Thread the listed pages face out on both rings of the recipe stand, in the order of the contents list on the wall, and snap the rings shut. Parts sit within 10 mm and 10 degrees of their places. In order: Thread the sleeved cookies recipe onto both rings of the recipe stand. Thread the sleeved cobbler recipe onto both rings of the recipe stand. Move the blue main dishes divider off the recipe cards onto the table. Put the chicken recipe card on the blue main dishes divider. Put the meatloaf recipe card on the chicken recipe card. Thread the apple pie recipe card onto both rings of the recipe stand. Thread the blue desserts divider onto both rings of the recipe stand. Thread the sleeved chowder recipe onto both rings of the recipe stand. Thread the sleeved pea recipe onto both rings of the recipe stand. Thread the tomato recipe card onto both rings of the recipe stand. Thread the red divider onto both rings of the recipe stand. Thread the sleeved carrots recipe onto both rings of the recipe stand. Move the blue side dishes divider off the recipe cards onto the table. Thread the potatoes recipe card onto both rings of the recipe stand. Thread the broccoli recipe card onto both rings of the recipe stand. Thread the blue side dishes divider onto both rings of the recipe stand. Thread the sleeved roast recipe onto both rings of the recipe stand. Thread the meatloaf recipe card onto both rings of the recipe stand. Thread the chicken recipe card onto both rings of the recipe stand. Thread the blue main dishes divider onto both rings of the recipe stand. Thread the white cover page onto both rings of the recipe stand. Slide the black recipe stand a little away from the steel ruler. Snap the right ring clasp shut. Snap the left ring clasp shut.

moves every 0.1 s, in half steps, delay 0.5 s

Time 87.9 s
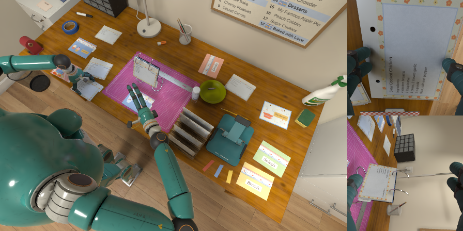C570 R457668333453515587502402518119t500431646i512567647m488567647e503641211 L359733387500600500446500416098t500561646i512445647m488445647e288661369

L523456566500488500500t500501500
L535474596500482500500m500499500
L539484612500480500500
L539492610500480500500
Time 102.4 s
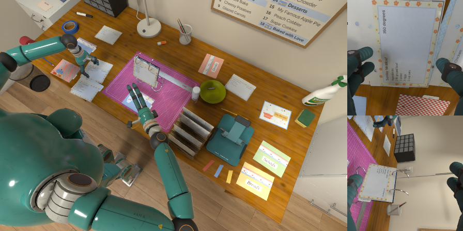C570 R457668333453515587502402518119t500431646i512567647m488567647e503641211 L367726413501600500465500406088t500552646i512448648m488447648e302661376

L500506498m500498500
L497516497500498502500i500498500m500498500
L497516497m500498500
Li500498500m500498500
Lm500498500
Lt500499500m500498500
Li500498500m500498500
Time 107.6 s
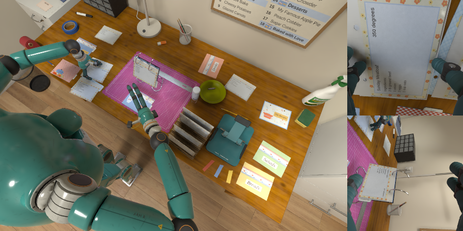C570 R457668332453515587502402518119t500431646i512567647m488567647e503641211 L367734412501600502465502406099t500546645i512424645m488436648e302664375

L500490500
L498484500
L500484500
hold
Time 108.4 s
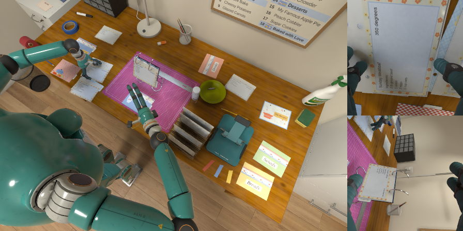C570 R457668333453515587502402518119t500431646i512567647m488567647e503641211 L367732412501600503465503406101t500548644i512424645m488438649e301664375

L500498500t500515501i500514501m500498497
L500498502m500499498
L502498508t500503501i500500501m500499500
L503502514t500502500i500502500m500501500
L506508515498502500500
L505514513
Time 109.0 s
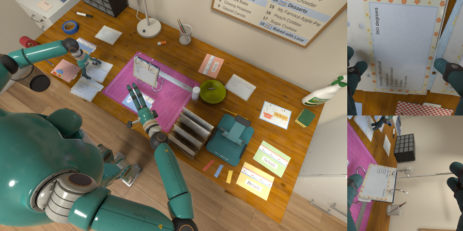C570 R457668333453515587502402518119t500431646i512567647m488567647e503641211 L367731412501600502465503406102t500551645i512425646m488438649e301663375

L502516508
L499516502
L500514500
L500512500
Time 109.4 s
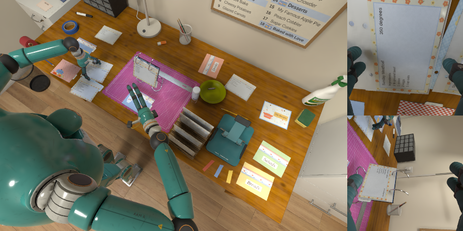C570 R457668333453515587502402518119t500431646i512567647m488567647e503641211 L367730414501600502465502406110t500562646i512434647m488436647e302663375

L500512498
L500510498i500499500
L500508498
L500506498
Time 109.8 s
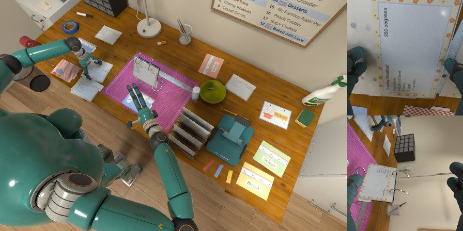C570 R457668333453515587502402518119t500431646i512567647m488567647e503641211 L368734415501600501465502406108t500563645i512438647m488438647e305664375

Lt500499501
hold
hold
Lt500496501
Lt500491502
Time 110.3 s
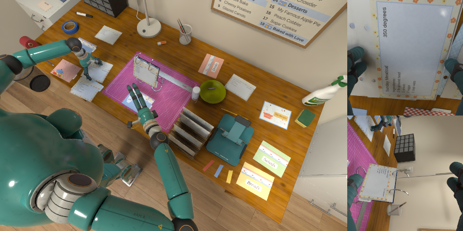C570 R457668332453515587502402518119t500431646i512567647m488567647e503641212 L368734416500600501464501407110t500564645i512437647m488437646e305665375

hold
Lt500492502
Lt500494501i500501500
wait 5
L500504500500500500500
hold
L500502502500500500500
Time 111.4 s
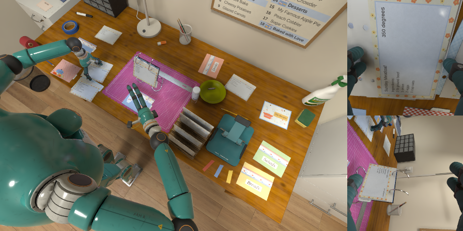C570 R457668332453515587502402518119t500431646i512567647m488567647e503641211 L368734415500600501464501407108t500562646i512437646m488437646e305665375

Lt500495501
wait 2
Lt500494501
Lt500490501
hold
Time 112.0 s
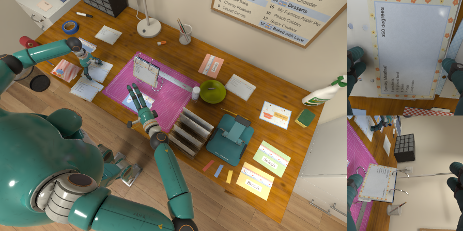C570 R457668332453515587502402518119t500431646i512567647m488567647e503641211 L368734415500600500464500407107t500560646i512437646m488437646e306665376

L498504500t500493501
Lt500497501
Lt500499501
hold
hold
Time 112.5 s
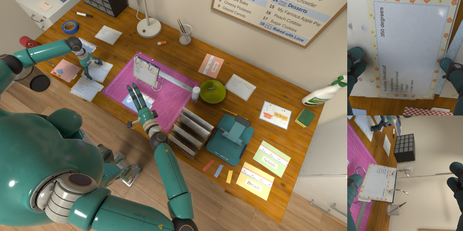C570 R457668332453515587502402518119t500431646i512567647m488567647e503641211 L368734415500600500464500407102t500556647i512437646m488437646e306665376

hold
L498504500500500500500
hold
L498504500500500500500
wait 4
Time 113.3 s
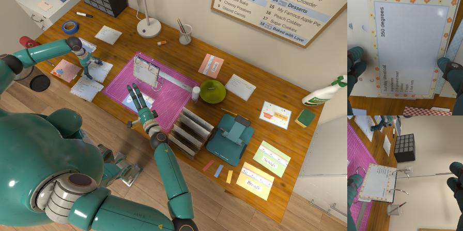C570 R457668332453515587502402518119t500431646i512567647m488567647e503641211 L368734415500600499464499407101t500555648i512437646m488437646e306664376

hold
Lt500496500i500511502m500511502
hold
Li500512502
Lt500495500i500512502m500506501
Lt500494500
Lm500503500
Li500510501
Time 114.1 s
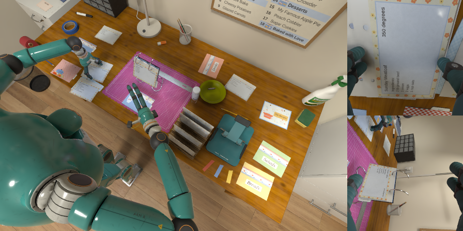C570 R457668332453515587502402518119t500431646i512567647m488567647e503641211 L368734416500600499464499407098t500555648i512439647m488439647e306664376

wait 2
L498498499
L498492499
L500486500
L500478498
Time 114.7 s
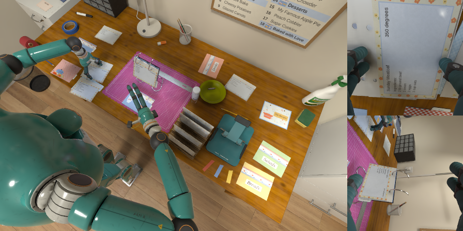C570 R457668332453515587502402518119t500431646i512567647m488567647e503641211 L368734416501600500464500407098t500557647i512441648m488441647e306664376

L497468486498502500500
L490462470498504500500
L477474436498508500500
L467490405498514499500
L461498388500516500500
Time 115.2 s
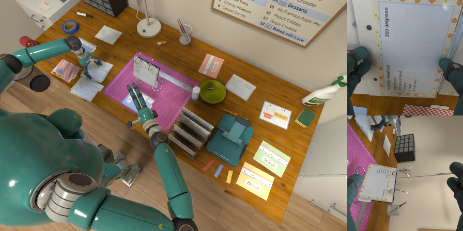C570 R457668333453515587502402518119t500431646i512567647m488567647e503641211 L368732415500600499464499407097t500557647i512442648m488443647e305664376

L464502392502516501500
L474522422500512502500
L485540456500508500500
L496542483
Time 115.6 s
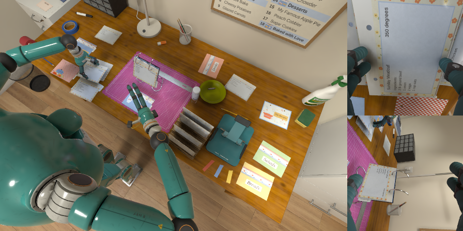C570 R457668333453515587502402518119t500431646i512567647m488567647e503641211 L366725408500600499461499408097t500557647i512442648m488443647e299661375

L499528494
L500514500
hold
Lm500501500
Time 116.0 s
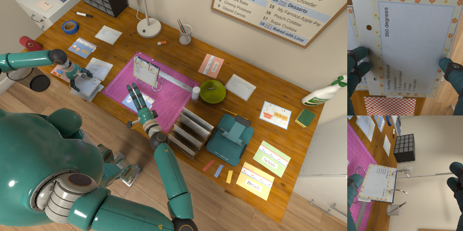C570 R457668332453515587502402518119t500431646i512567647m488567647e503641211 L358727388500600500452500413097t500557647i512442648m488443647e287660369

Li500506500m500501500
Li500506500m500501500
Li500506500
Li500506501
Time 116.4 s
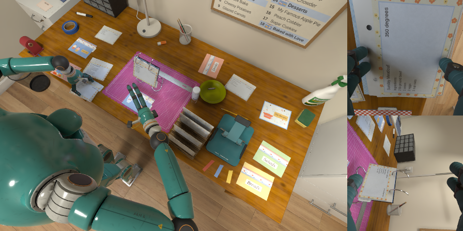C570 R457668333453515587502402518119t500431646i512567647m488567647e503641211 L357733385500600500450500413097t500557647i512442648m488443647e286663367

Li500506500
hold
hold
hold
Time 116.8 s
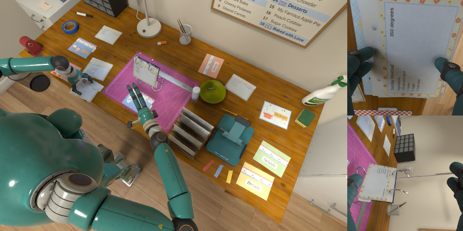C570 R457668333453515587502402518119t500431646i512567647m488567647e503641211 L358733385500600500450500413086t500551647i512451648m488444647e286663367

hold
L500494500
L500488500
L500488502
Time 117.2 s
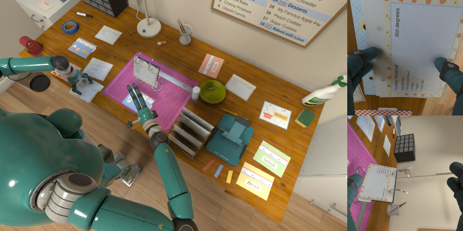C570 R457668332453515587502402518119t500431646i512567647m488567647e503641211 L358733385500600501450500413083t500550647i512457648m488444647e286663367

hold
hold
hold
L500482502t500509498i500483498m500497499
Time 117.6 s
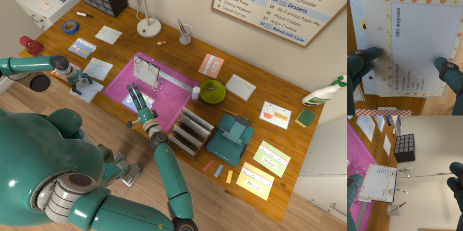C570 R457668333453515587502402518119t500431646i512567647m488567647e503641211 L357732385500600500450500413082t500550647i512458648m488444647e286663367

L504464509t500513498i500479498m500493499
L517458543500496500500i500482499
L528462577498492500500
L539468610498488500500t500503500
L544476623500488500500t500501500
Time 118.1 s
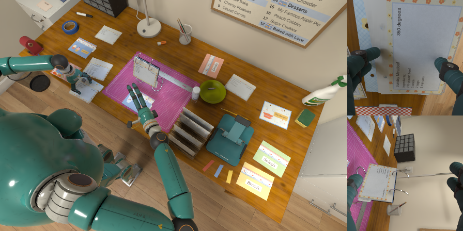C570 R457668333453515587502402518119t500431646i512567647m488567647e503641211 L357731385500600500450500413082t500550647i512458648m488444647e286662368

L541500611502490500500
L531524589502490500500
L517538551
L507538521
